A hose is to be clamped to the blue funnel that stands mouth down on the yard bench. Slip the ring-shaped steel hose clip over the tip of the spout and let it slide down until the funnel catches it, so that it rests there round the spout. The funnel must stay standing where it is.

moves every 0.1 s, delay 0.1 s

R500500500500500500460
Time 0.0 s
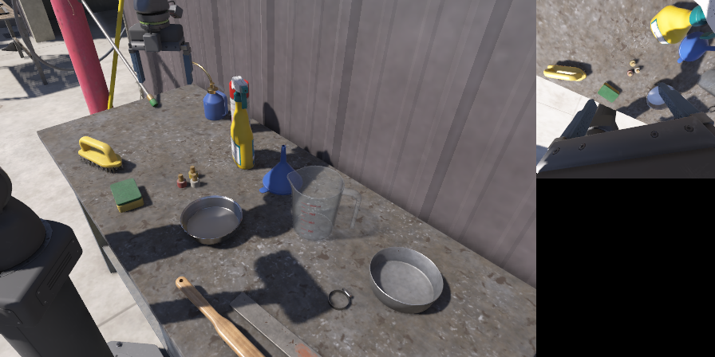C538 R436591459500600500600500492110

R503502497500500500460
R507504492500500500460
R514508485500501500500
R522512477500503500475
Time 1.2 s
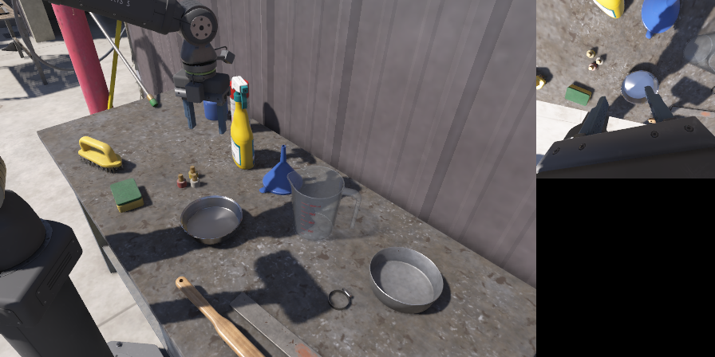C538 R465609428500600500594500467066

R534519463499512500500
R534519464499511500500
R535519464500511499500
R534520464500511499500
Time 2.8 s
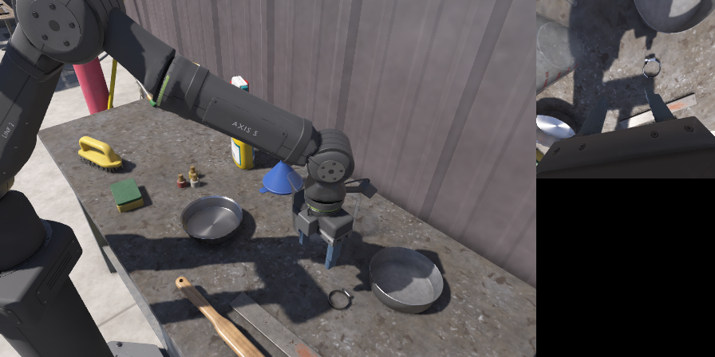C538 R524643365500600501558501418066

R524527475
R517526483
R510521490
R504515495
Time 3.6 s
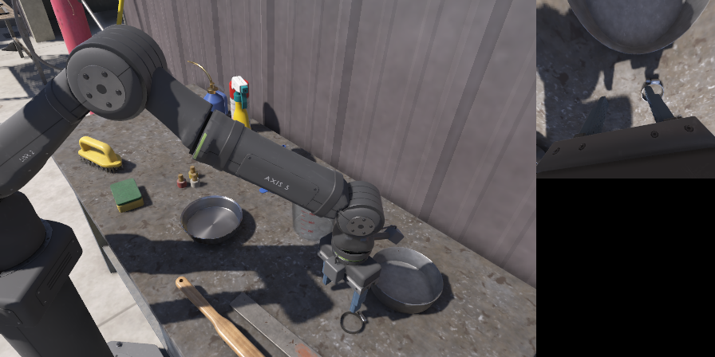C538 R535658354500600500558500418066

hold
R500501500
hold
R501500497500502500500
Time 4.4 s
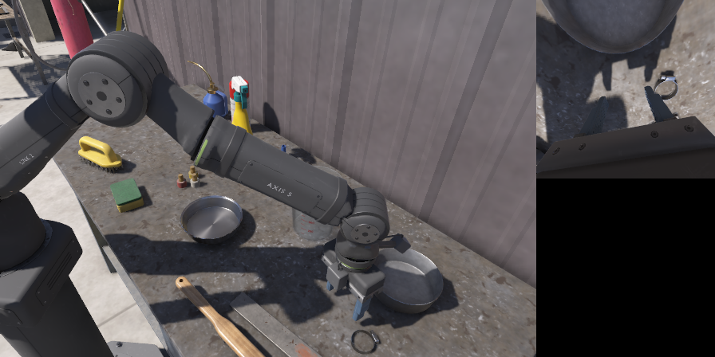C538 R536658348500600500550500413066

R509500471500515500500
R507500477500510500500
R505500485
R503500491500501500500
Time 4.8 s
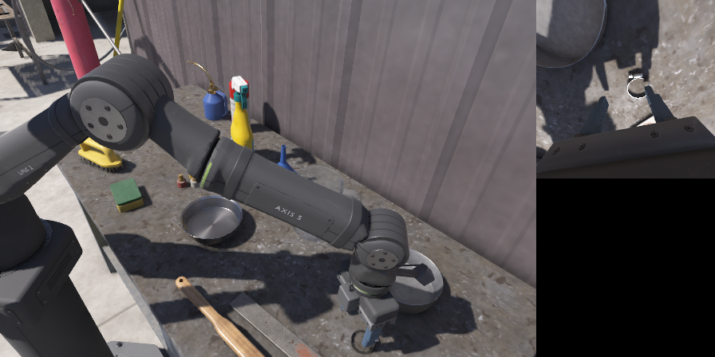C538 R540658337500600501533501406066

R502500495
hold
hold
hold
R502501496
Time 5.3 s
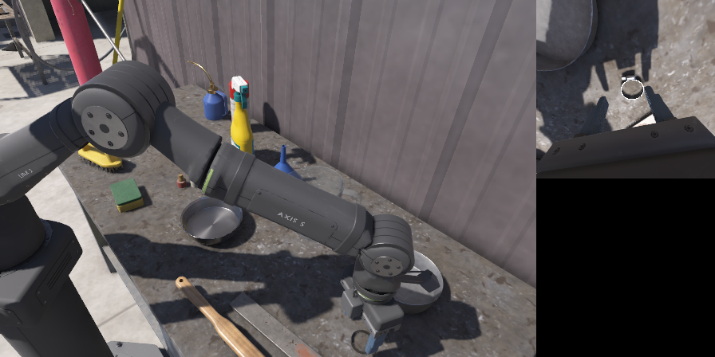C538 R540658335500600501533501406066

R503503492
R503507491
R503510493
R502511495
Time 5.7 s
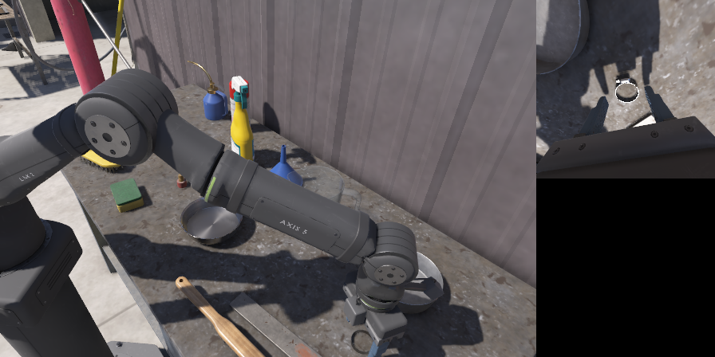C538 R542660332500600501533501406066

R501509499
R500504500
hold
R500500500
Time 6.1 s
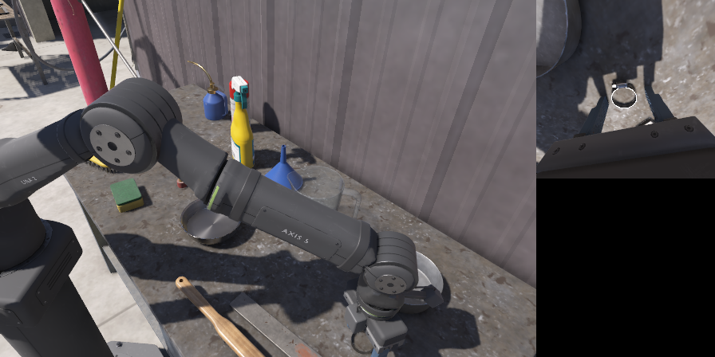C538 R542663332500600501533501406066

R500500501500500500468
hold
R500500500
hold
hold
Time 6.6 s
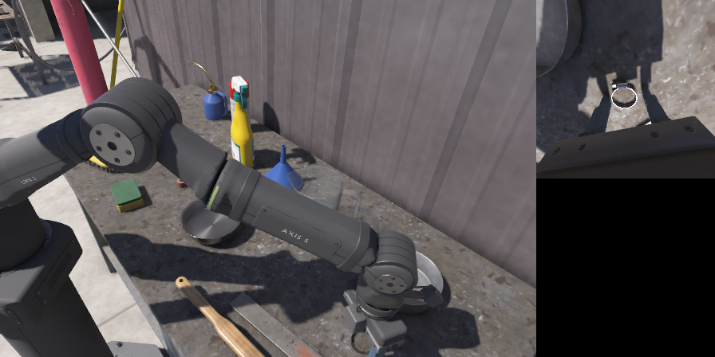C538 R542663332500600501533501406045

hold
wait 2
R500493500500500500490
R499485501
R494477508
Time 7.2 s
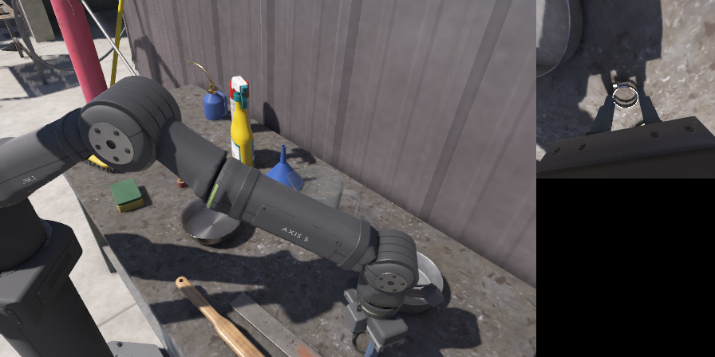C538 R542661332500600501533501406041

R487473517
R479470527
R473475534
R470477539
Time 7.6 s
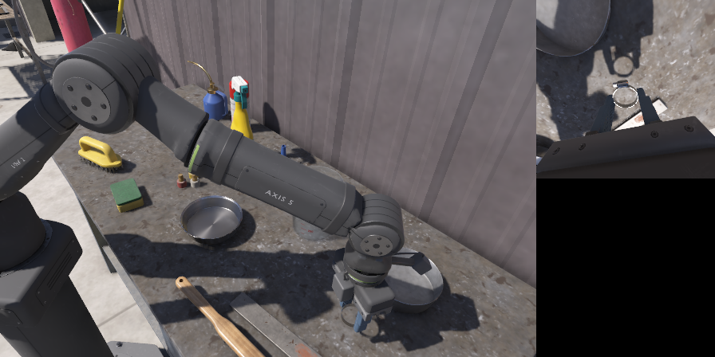C538 R535650341500600500533500406041

R470479538
R470478538
R470478539
R471479538
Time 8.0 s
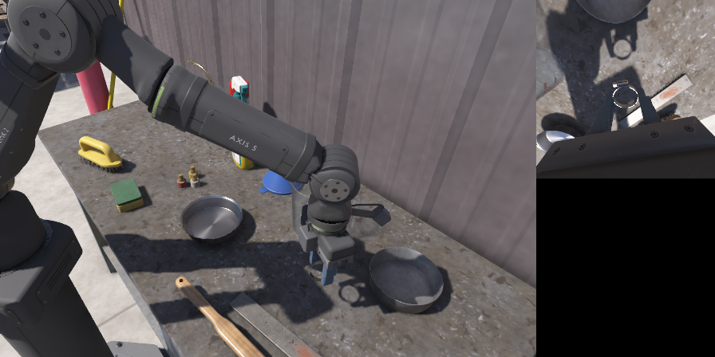C538 R522640357500600500533500406041

R469479539
R470479539
R471479539
R473480542
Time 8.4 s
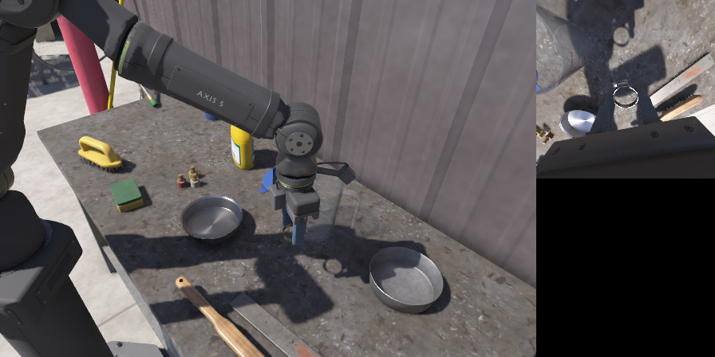C538 R509631374500600500533500406041

R476483543
R480485546
R484487549
R490490552
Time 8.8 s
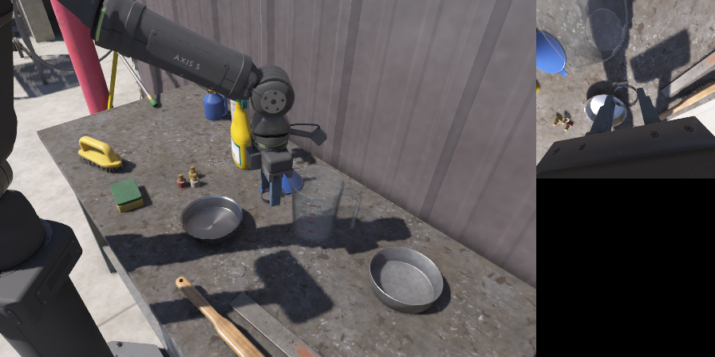C538 R499624393500600500533500406041

R495494553
R500497553
R504500552500500500500
R508502553
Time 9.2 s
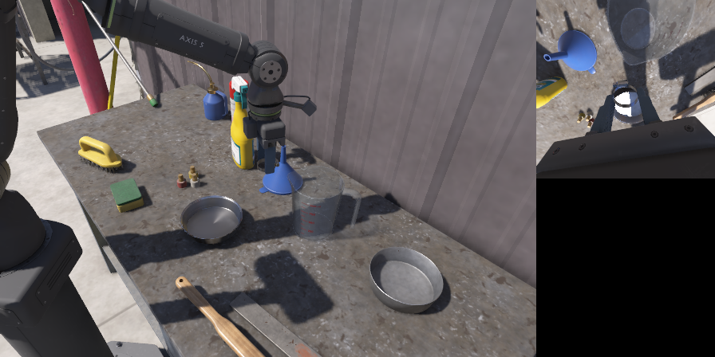C538 R497622416500600500533500406041

R512504552
R515506549
R516507545
R516507538
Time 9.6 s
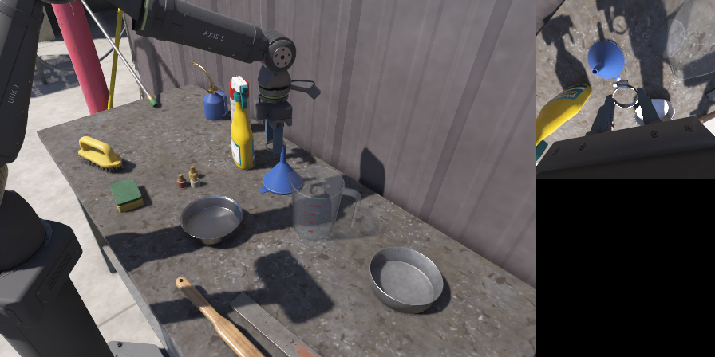C538 R504624440500600500533500406041

R514507530
R510505519
R507504512
R504502506
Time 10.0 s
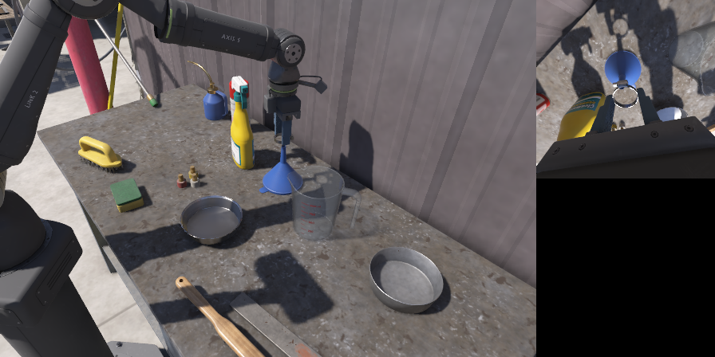C538 R508626449500600500533500406041

R502501503
R501499501
hold
hold
R499506500
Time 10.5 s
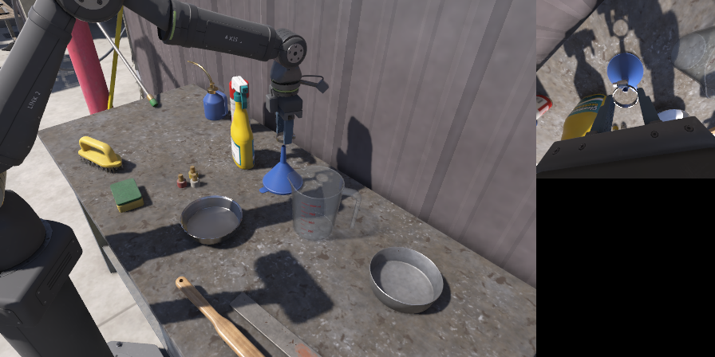C538 R509627451500600500533500406041

R498512500
R498521500
R499527500
R499529500
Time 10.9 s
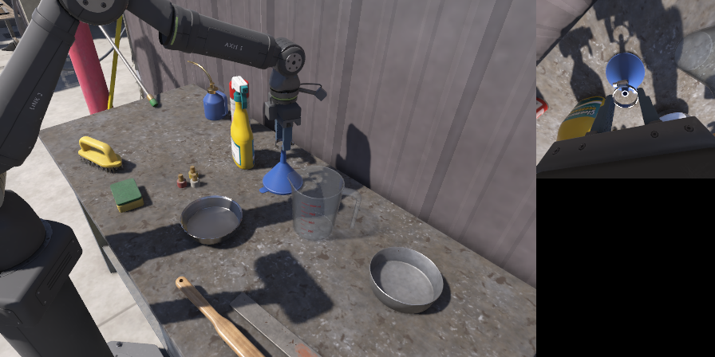C538 R508633451500600500533500406041

R500528500
R500523500
R500517500
R500511500
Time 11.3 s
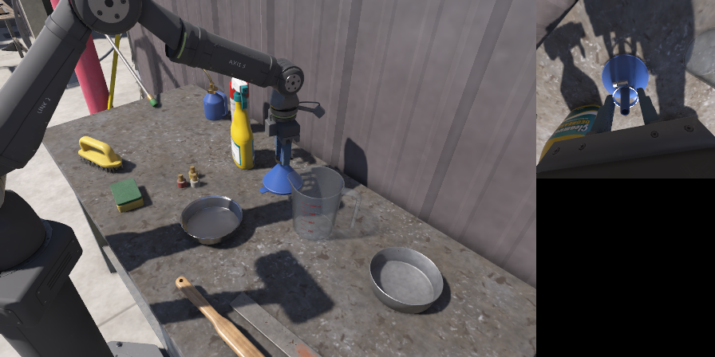C538 R508644451500600500533500406041

R500509500
R500505500
hold
hold
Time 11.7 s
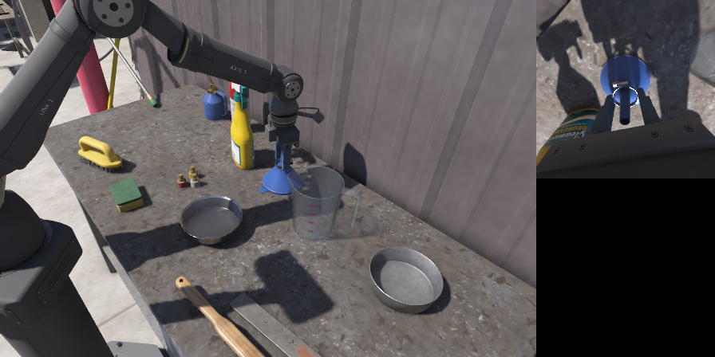C538 R508647451500600500533500406041

hold
R500499500500500500526
hold
R500500500
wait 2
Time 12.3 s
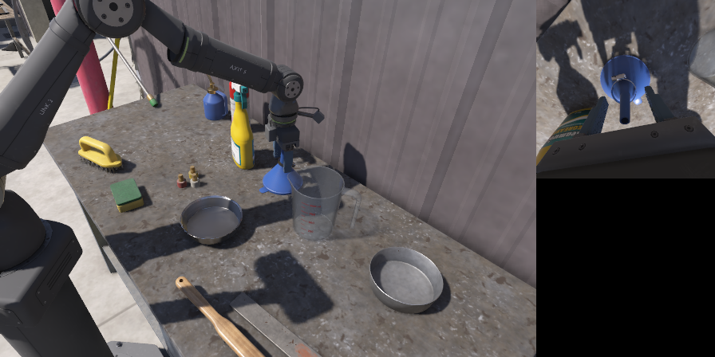C538 R508647451500600500533500406067

hold
R500496500
R500490500
R500480500
R500470500
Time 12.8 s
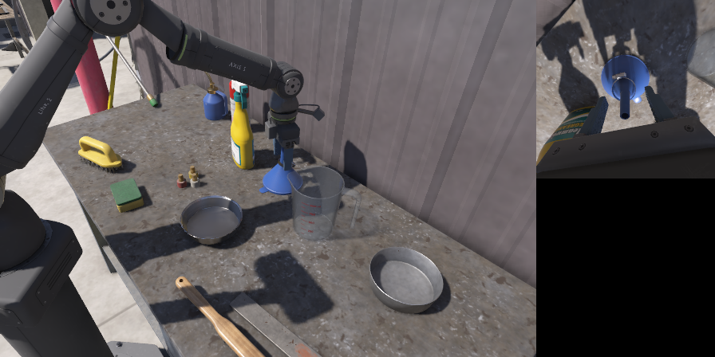C538 R508644451500600500533500406067

R499460499
R497453499
R490456495
R479464489
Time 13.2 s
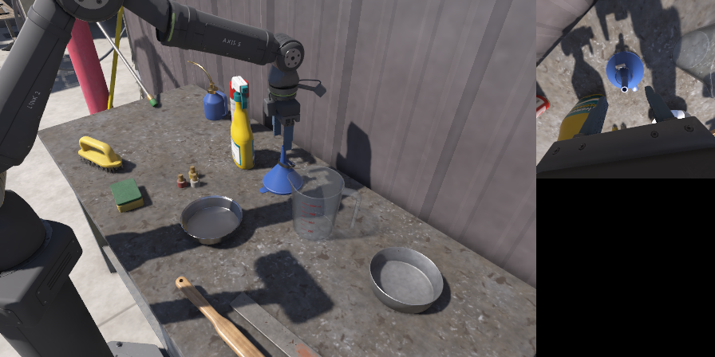C538 R507627450500600500533500406067

R472473485
R473483486
R477490489
R483494492
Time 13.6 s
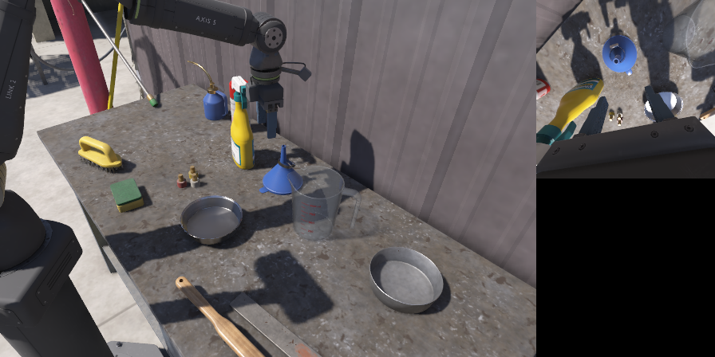C538 R496616444500600500533500406067

R490497495
hold
hold
hold
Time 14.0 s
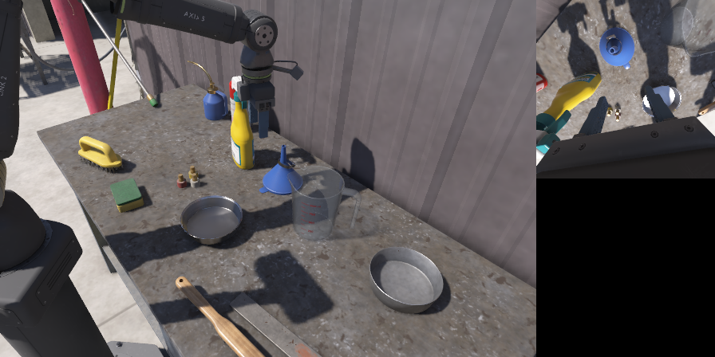C538 R492615443500600500533500406067

R500500500
hold
hold
hold
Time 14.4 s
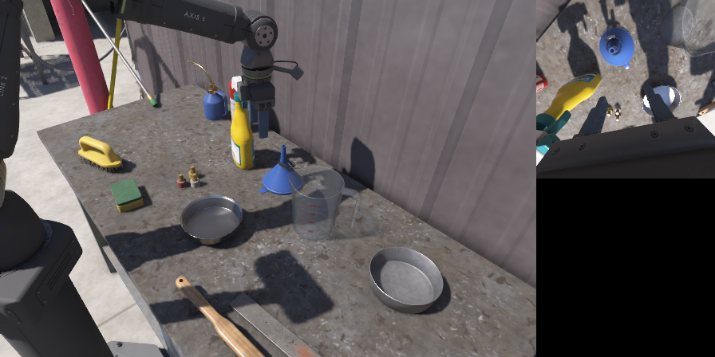C538 R492615443500600500533500406067

hold
hold
hold
hold
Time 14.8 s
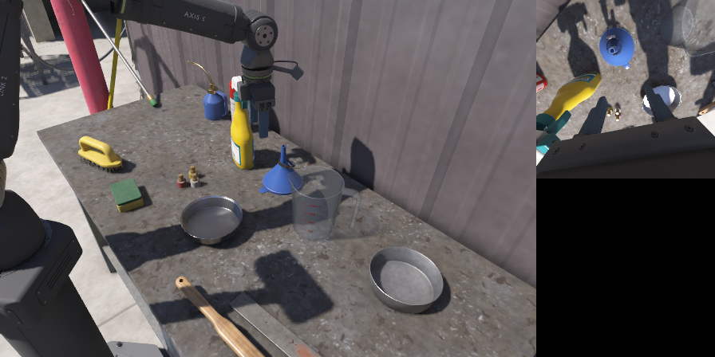C538 R492615443500600500533500406067

done
